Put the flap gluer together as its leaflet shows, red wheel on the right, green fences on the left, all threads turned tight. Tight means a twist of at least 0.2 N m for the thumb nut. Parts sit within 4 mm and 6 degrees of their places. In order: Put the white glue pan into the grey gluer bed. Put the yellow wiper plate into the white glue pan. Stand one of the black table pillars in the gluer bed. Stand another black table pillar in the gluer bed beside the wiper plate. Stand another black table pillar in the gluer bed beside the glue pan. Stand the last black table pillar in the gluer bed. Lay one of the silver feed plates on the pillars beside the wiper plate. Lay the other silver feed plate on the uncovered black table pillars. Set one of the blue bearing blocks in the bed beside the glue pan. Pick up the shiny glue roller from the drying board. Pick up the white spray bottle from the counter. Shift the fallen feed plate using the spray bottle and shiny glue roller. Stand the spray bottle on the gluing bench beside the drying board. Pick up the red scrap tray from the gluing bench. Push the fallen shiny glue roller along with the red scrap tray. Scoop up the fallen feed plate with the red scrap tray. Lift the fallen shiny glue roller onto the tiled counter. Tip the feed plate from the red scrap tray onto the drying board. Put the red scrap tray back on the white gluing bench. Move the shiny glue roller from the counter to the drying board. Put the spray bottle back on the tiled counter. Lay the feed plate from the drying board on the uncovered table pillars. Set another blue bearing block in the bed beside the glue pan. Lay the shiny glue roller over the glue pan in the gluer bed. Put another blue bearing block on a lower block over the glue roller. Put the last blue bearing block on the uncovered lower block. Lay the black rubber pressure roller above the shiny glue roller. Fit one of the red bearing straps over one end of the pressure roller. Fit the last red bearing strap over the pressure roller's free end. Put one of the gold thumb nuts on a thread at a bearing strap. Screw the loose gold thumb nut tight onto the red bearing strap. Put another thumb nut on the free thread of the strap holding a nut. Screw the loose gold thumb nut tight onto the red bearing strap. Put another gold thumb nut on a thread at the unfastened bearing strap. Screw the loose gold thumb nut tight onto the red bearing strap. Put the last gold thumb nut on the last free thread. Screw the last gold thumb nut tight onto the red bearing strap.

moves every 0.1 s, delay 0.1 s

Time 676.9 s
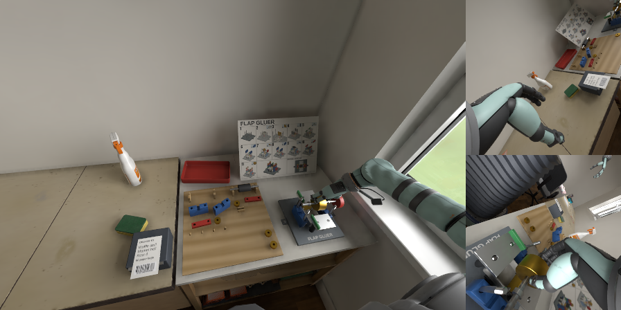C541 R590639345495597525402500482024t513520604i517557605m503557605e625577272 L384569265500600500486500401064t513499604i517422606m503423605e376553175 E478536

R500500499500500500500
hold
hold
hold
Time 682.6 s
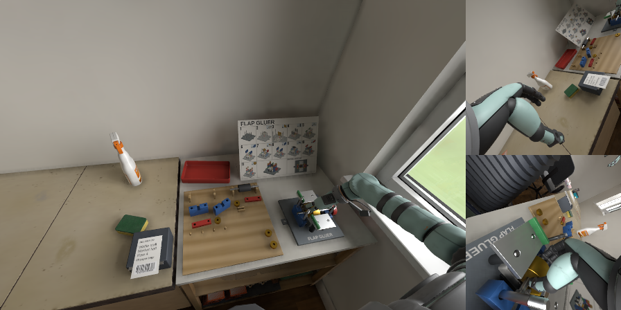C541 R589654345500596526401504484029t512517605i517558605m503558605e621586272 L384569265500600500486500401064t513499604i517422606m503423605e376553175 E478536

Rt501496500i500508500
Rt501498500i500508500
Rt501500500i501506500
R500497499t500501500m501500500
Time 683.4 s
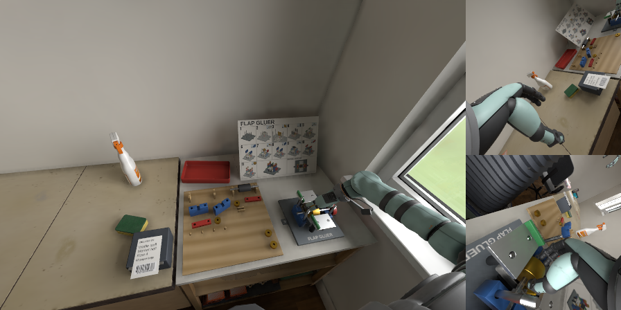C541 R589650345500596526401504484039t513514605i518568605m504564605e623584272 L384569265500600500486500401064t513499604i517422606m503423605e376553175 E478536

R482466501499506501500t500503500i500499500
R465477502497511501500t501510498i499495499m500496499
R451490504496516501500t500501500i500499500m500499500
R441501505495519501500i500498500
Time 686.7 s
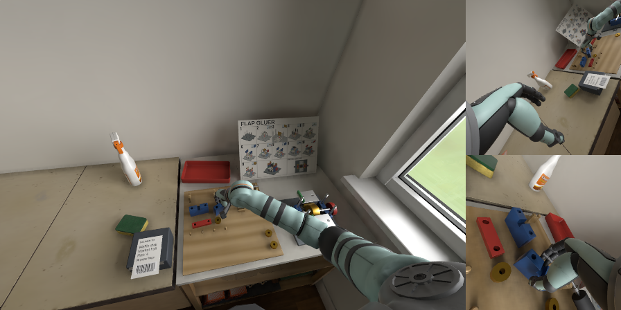C541 R497661352500600500439500579027t513520605i518560605m504559605e573613294 L384569265500600500486500401064t513499604i517422606m503423605e376553175 E478536

Rt500504500m500495500
Rt500504500i500496500m500495500
Rt500502500i500496500m500497500
Rt500499500m500500499
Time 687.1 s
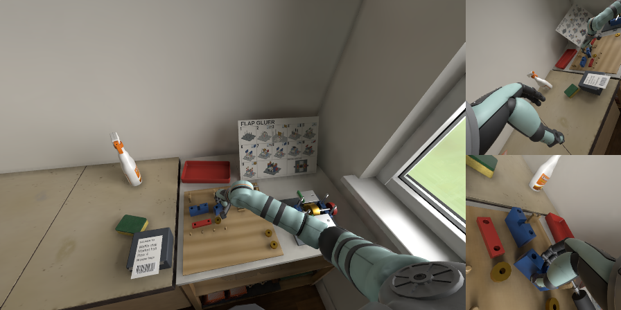C541 R497661352500600500439500579019t513524605i518556605m504554606e573613294 L384569265500600500486500401064t513499604i517422606m503423605e376553175 E478536

Ri500496500
Rt500506498i500499499m500498499
Rt501514496i500496498m500495499
Rt501520494i499492497m500493498
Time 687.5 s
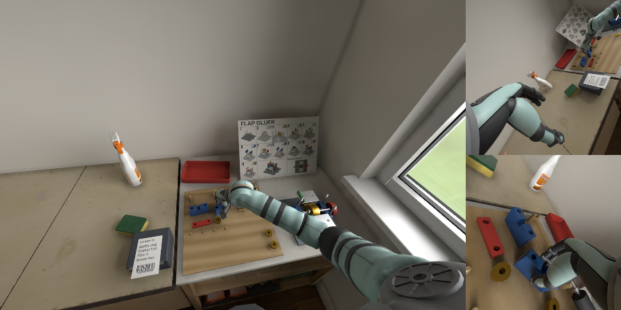C541 R497661352500600500439500579018t513523605i518553605m504554605e573613294 L384569265500600500486500401064t513499604i517422606m503423605e376553175 E478536

R502494499500499500500i499490497m500493498
R503487499
R511480499500497500500m500492497
R524472499500493500500
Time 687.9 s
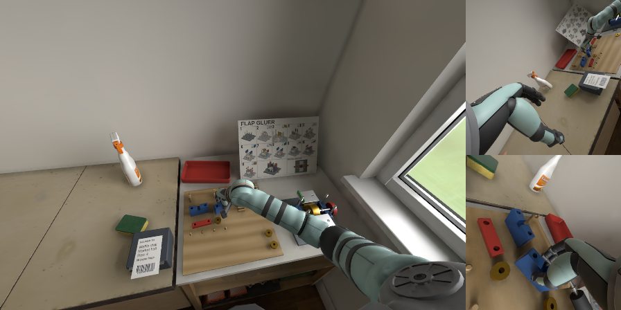C541 R497659352500600500438500579015t513526604i517554605m503553605e574613294 L384569265500600500486500401064t513499604i517422606m503423605e376553175 E478536

R537470498500489501500
R548473498500486501500
R555477498500484500500
R557480497499484500500e548466493
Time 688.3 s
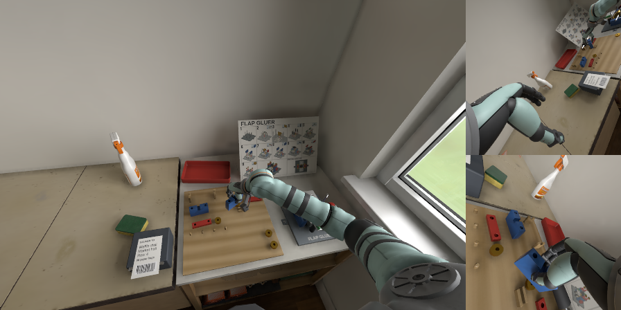C541 R512647351500600500427500568015t513526604i517554605m503553605e591604295 L384569265500600500486500401064t513499604i517422606m503423605e376553175 E478536

R558481497499483500500e543465490
R558482497500483500500
R558482498500483500500
R558482498499483500500
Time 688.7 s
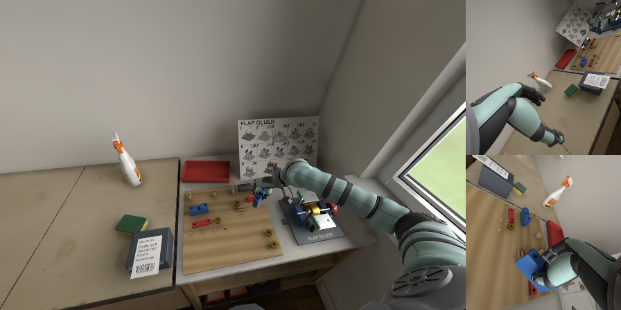C541 R537639350500600500412500548015t513526604i517554605m503553605e610588290 L384569265500600500486500401064t513499604i517422606m503423605e376553175 E478536

R558483497499484499500e520477485
R558483498500484499500
R558483498500483500500
R558482497500483500500
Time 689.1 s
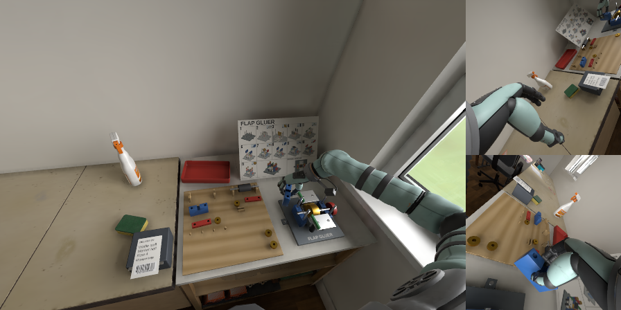C541 R562632349500600500403500524015t513526604i517554605m503553605e620577284 L384569265500600500486500401064t513499604i517422606m503423605e376553175 E478536

R558483497500483499500
R558486497499483499500
R555491497499484500500
R549498498500486500500
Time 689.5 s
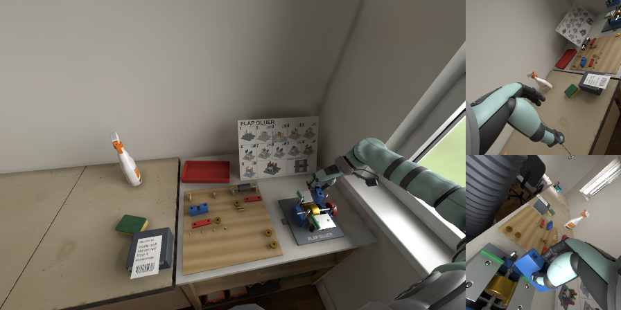C541 R587626348500600500400500498015t513526604i517554605m503553605e623570281 L384569265500600500486500401064t513499604i517422606m503423605e376553175 E478536

R536505498500489499500
R520511498500494499500
R508510499500498499500t500516495
R502504499
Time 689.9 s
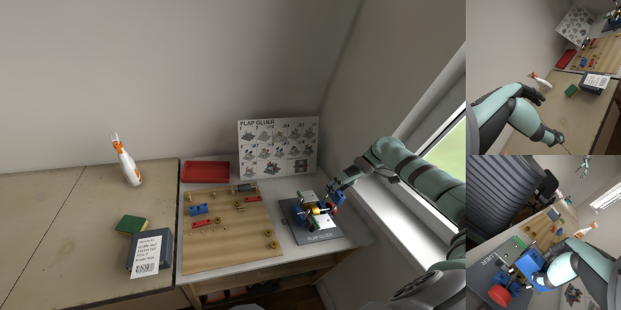C541 R602628347499600500402499482015t513526604i517554605m503553605e622571284 L384569265500600500486500401064t513499604i517422606m503423605e376553175 E478536

hold
hold
hold
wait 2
R500498499501498500500
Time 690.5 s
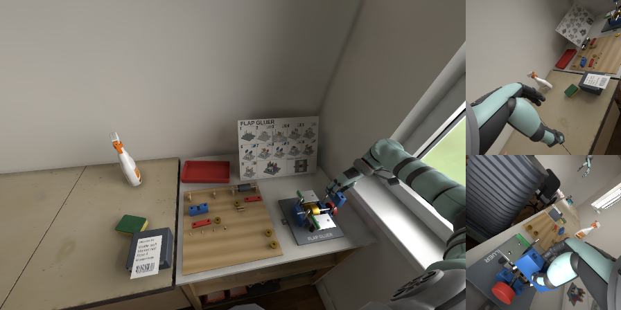C541 R603630347500600500402500482015t513526604i517553605m503553605e621572284 L384569265500600500486500401064t513499604i517422606m503423605e376553175 E478536

R500499499501496501500m501492496
R500501499501497502500
R500501499501498501500
R499502499
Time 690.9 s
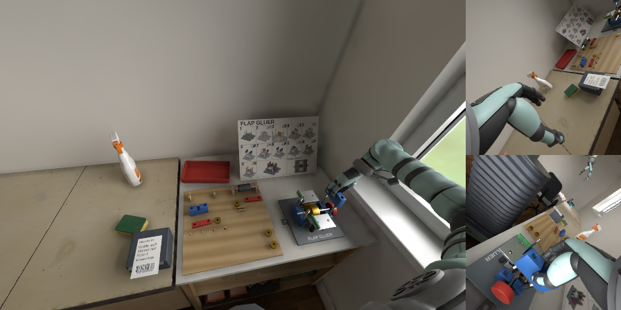C541 R603631348498600501402499478015t513525605i517553605m504553605e621573285 L384569265500600500486500401064t513499604i517422606m503423605e376553175 E478536

R499503499
R500503499
R500503499
R500503499
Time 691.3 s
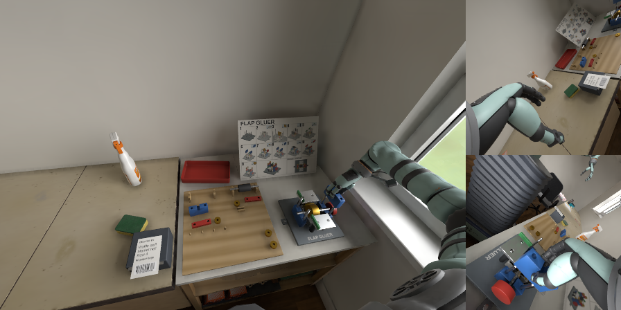C541 R603633348498600501403499477015t513525605i517553605m504553605e620575285 L384569265500600500486500401064t513499604i517422606m503423605e376553175 E478536

R500503499
R500501499
hold
hold
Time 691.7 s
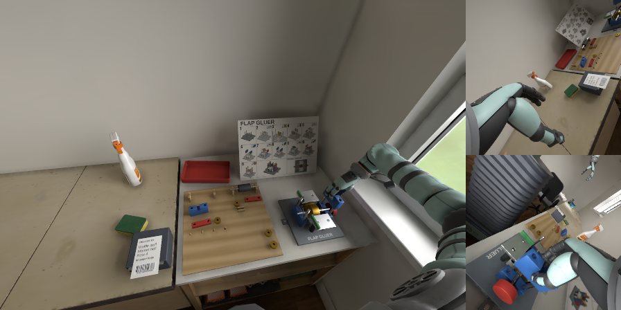C541 R603635348498600501403499477015t513525605i517553605m504553605e620576285 L384569265500600500486500401064t513499604i517422606m503423605e376553175 E478536

R500505498
R500512498
R500517499
R500519500
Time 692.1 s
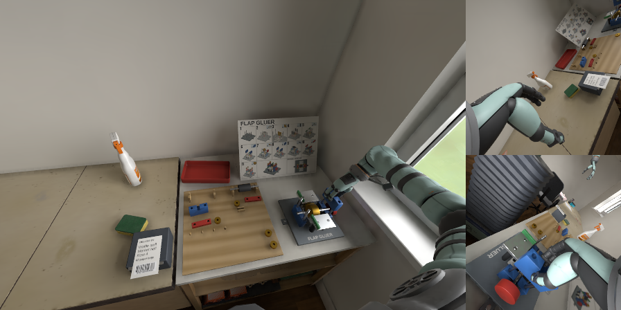C541 R603638347498600501403499477015t513525605i517553605m504552605e619578286 L384569265500600500486500401064t513499604i517422606m503423605e376553175 E478536

R500517499
R500515499
R500510499
R500506499
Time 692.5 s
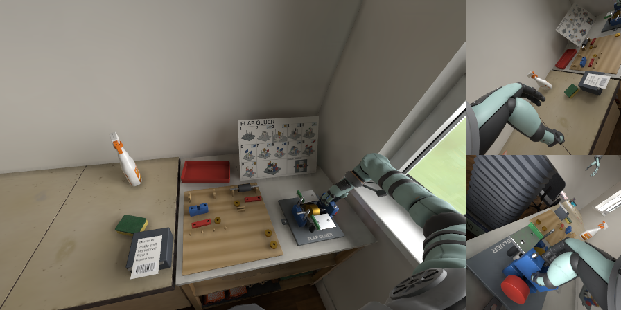C541 R603647348498600501403498477015t513525605i517553605m504553605e616583287 L384569265500600500486500401064t513499604i517422606m503423605e376553175 E478536

hold
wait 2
R500499499t500513496i500494498m500494497
Rt500504499i500498499m500498499
Rt500499500i500501500m500501500
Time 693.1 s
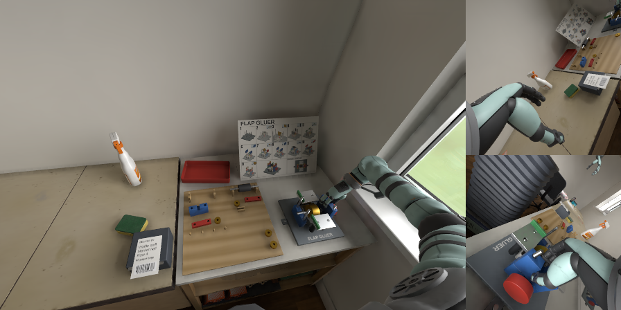C541 R603648348498600501403499477015t513525605i517553605m504553605e615584287 L384569265500600500486500401064t513499604i517422606m503423605e376553175 E478536

Rt500499500i500501500m500501500
Rt500498500i500502500m500502500
Rt500498500i500502500m500502500
Rt500496500i500504500m500504500
Rt500496500i500503500
hold
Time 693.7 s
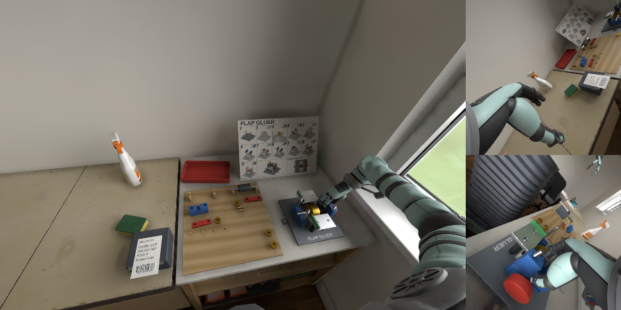C541 R603649348498600501403499477022t513522605i517557605m504556605e615584287 L384569265500600500486500401064t513499604i517422606m503423605e376553175 E478536

Rt500499500
R500497499
R500490499
R500482499
